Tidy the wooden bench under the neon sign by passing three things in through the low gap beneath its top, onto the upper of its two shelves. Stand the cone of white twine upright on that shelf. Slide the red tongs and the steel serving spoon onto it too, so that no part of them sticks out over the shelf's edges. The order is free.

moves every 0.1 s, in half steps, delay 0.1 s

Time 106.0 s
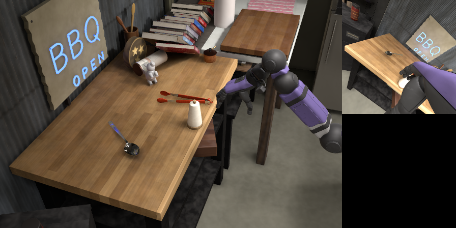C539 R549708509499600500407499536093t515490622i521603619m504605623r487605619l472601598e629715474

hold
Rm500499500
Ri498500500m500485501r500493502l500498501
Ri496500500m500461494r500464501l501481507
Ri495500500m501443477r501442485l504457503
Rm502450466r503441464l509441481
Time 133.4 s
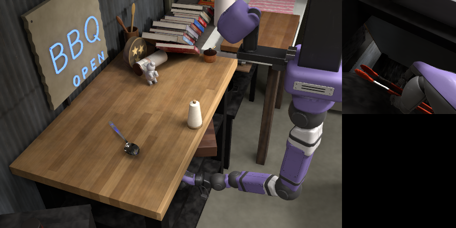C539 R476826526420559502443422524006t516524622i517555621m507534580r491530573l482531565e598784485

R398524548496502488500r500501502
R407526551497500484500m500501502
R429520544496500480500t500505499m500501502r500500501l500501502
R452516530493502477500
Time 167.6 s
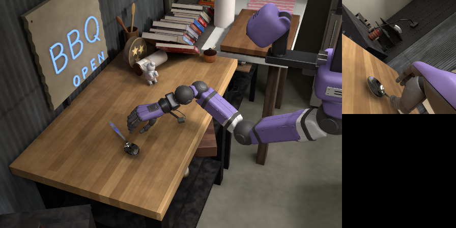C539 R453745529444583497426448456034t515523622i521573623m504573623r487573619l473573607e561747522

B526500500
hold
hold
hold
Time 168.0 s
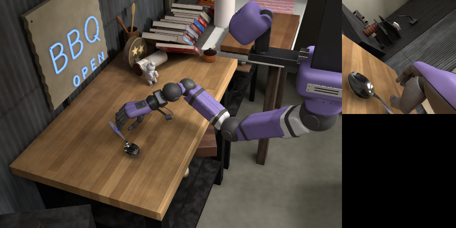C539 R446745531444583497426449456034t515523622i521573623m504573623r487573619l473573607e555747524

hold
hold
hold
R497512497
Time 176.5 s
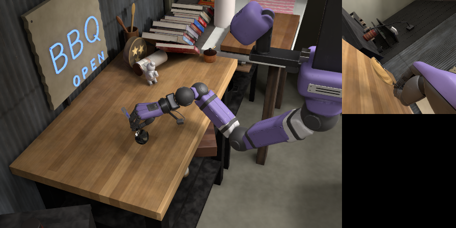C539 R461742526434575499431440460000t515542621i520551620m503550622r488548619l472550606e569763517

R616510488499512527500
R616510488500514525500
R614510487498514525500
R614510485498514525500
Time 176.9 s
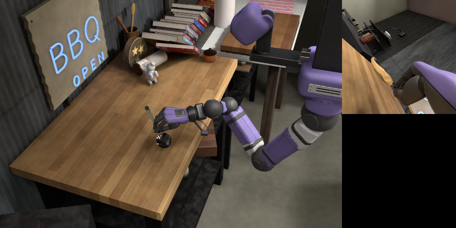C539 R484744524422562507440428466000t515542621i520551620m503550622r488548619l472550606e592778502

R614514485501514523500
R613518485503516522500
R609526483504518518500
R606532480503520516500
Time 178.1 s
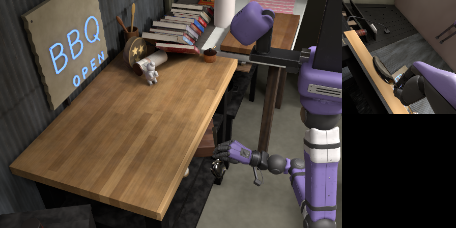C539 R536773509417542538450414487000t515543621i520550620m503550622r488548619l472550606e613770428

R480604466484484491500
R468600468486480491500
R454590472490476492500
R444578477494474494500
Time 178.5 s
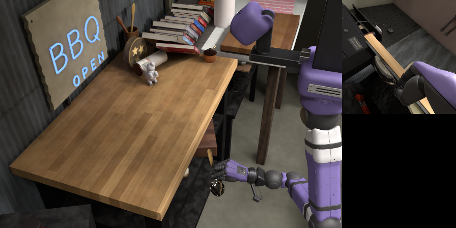C539 R531794501416550524447416490000t514543621i520551620m503550622r488548619l472550606e624774436

R430568483496474494500
R418564486497476495500
R410560493499480496500
R405558506501484496500
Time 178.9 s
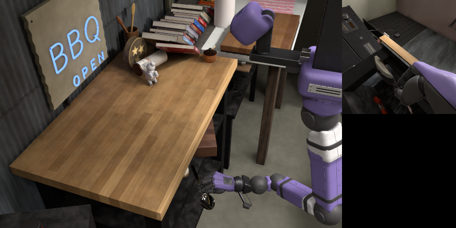C539 R516808497415553507447417482000t514543621i520551620m503550622r488548619l472550606e628781458

R405552525502492494500
R408546543503498492500
R411538553503508492500
R411532559503518491500
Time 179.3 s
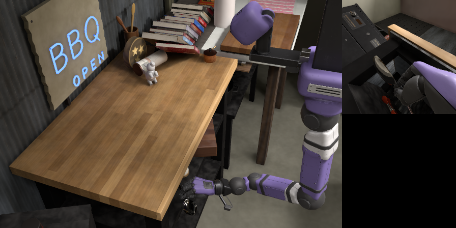C539 R496819502417556504445419479000t514543621i520551620m503550622r488548619l472550606e615784475

R415526552504526489500
R422520544502532488500
R429516536502534488500t502514494
R434514529502536488500
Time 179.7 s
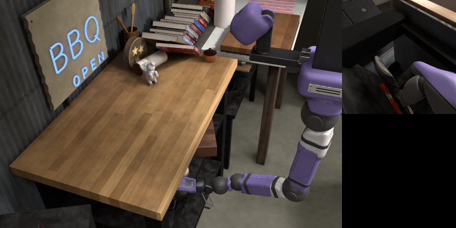C539 R479824513423561520436424488000t514543621i520551620m503550622r488548619l472550606e606784480

R446516522500532487500
R461518515497526484500
R480520515494518481500
R492520512490512480500
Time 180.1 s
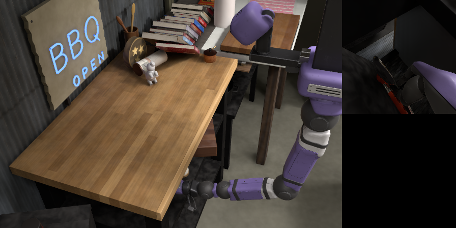C539 R470828517435568533428430502000t514543621i520551620m503550622r488548619l472550606e599783481

R498518512490510480500
R498520512488508479500
R497522509491506482500
R497522509494504487500
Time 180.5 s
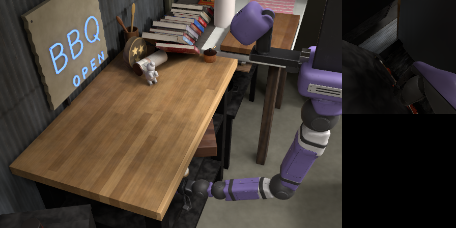C539 R469832519447579531420442512000t514543621i520551620m503550622r488548619l472550606e595783482

R499518504496504492500
R502510501497502497500
hold
hold
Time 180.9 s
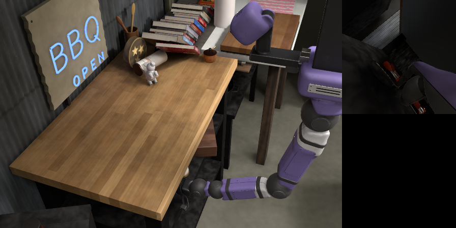C539 R469835520451582530417446515000t514543621i520550620m503550622r488549619l472550606e594782482

R500498500499500497500t501510496i500496498m501496498r500499500
R498498499499500496500t500502500i500499500m500499500r500499500
R498496499498500493500t500499500i500501500m500501500r500501500l500501500
R498496499498500493500t500498500i500502501m500503500r500504500l500503501
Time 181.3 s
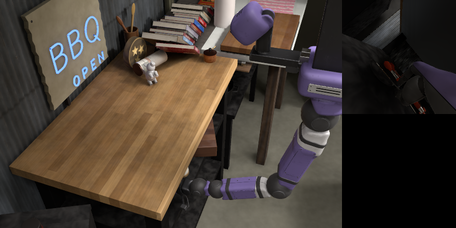C539 R469835520453583530416447515000t514541622i520551620m503550622r488549619l472550606e594782482

R499496502498500493500t500497499i500503501m500504500l500504501
R499498502500500494500t501496499i500507502m499508500r500507500l500506501
R498498499500500494500t501485500i500515503m500514501r500514500l500518501
R498496499498500493500t501474500i500518502m500522501r500526501l500521500
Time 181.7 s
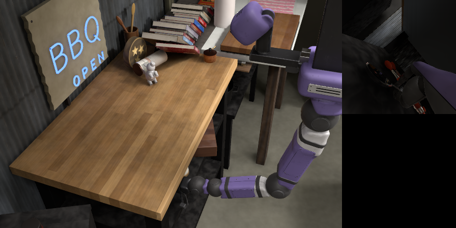C539 R469835520457586529414452515005t514536621i520557622m503557622r488556619l472556607e593782482

R498496499498500493500t501472500i500521501m501517501r500519500l501523498
R499498502498500493500t500485500i501515500m501515500l500514498
R503502499498500493500t500491500i501509499r500506499l500508498
R504504499498500493500i500503499
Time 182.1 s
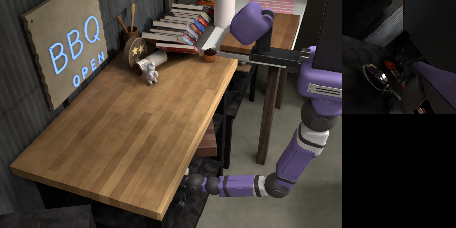C539 R468834520461588528412456516050t515515621i521580624m504579623r488578620l472582606e592782482

R503502499498500493500i500501499
R500500500500500494500
R500500500500500494500
R503500499500500494500
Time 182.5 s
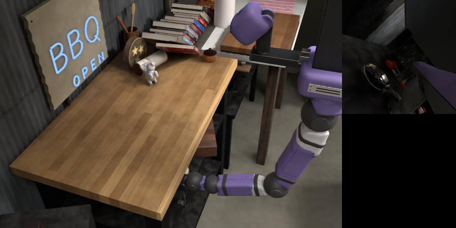C539 R469834520465590527410460516055t515512621i521582623m504582623r487582619l472583606e591782483

R513500498499500496500t500498500
R527498494t501500500
R538494494500500506500t500503500
R540488492503500516500t500503501
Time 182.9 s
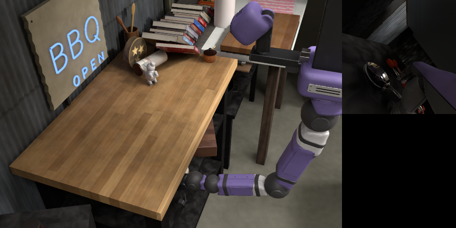C539 R472834519467591527409462517056t515511621i521582623m504582623r487582619l472583606e596783481

R540482492504500525500
R538478494506500532500
R535476495506500534500
R532476494506500532500
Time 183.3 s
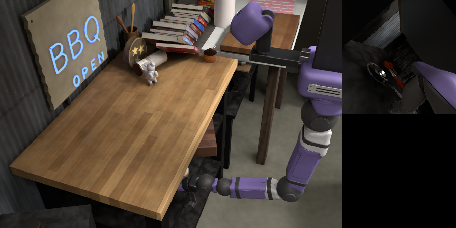C539 R480829518452582530417446515054t515513622i521582623m504582623r487582619l472583606e608784478

R525482496504500525500
R516488497503500518500
R507492498
hold
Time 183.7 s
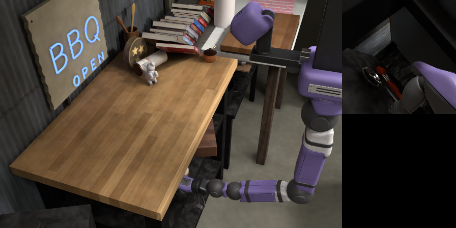C539 R484826517439573532427433513053t515513622i521582623m504582623r487582619l472583606e613784477

R500500500
hold
hold
hold
R510498495
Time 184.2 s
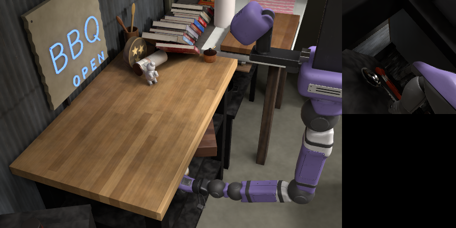C539 R484826517439573532427433513053t515513622i521582623m504582623r487582619l472583606e613784477

R524496491
R546496482
R563494475
R576490468
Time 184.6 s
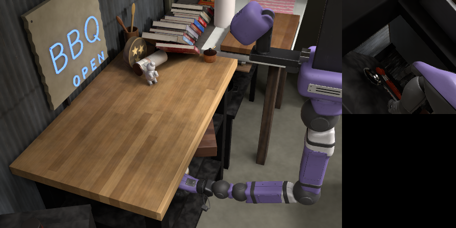C539 R492824514439573532427433513053t515513622i521582623m504582623r487582619l472583606e622784474

R582490468
R585488467
R585488467
R578490469
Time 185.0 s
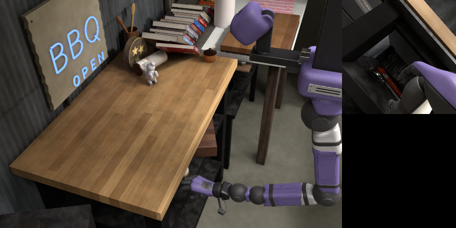C539 R509822507439573532427433513053t515513622i521582623m504582623r487582619l472583606e639780471

R570492473
R551492479
R536494487
hold
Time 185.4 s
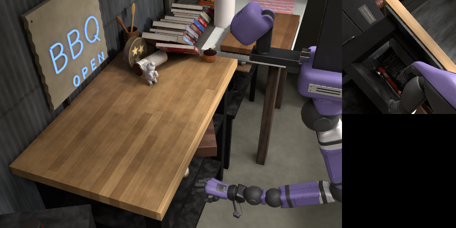C539 R521821503439573532427433513053t515513622i521582623m504582623r487582619l472583606e651776472

R504498499
hold
hold
hold
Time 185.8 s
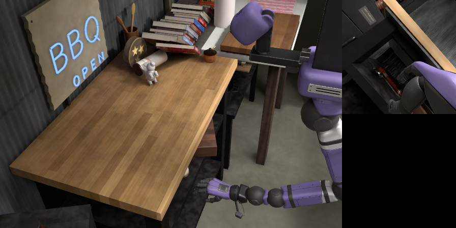C539 R521820503439573532427433513053t515513622i521582623m504582623r487582619l472583606e651776472

hold
hold
hold
hold
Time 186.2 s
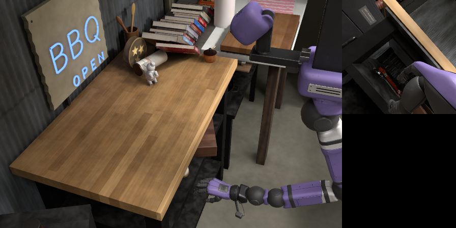C539 R521820503439573532427433513053t515513622i521582623m504582623r487582619l472583606e651776472

hold
hold
hold
hold
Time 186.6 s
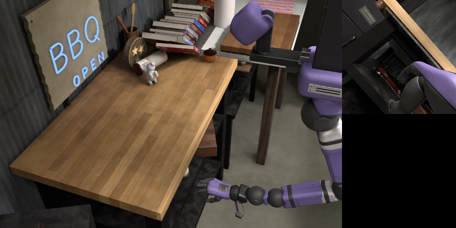C539 R521820503439573532427433513053t515513622i521582623m504582623r487582619l472583606e651776472

done
